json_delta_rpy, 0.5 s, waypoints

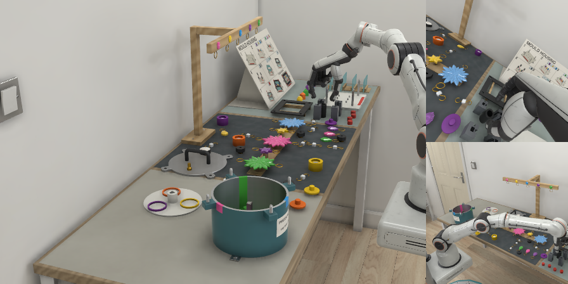R 574 -587 91, 4 6 -100, 100 4 5, 34, tips 21 28 176, 21 105 178, 9 62 105, -14 57 93, -30 55 85. Base. Camera -49 1576 790, 43 -82 -37, -89 -45 -3

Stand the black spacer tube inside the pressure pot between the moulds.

{"arm": {"position": {"x": 0.1, "y": 1.6, "z": -13.1}, "rotation": {"roll": -0.4, "pitch": -0.3, "yaw": 0.0}, "grip": 0.19, "thumb": {"thumb_x": 0.0, "thumb_y": 7.5, "thumb_z": 0.0}, "index": {"index_x": 0.0, "index_y": -7.5, "index_z": 0.0}, "middle": {"middle_x": -0.1, "middle_y": 0.3, "middle_z": -0.2}, "ring": {"ring_x": -0.1, "ring_y": 0.4, "ring_z": -0.4}, "little": {"little_x": -0.2, "little_y": 0.1, "little_z": 0.1}}, "base": {"forward": 0.2, "left": 0.0, "turn_left": 0.0}}
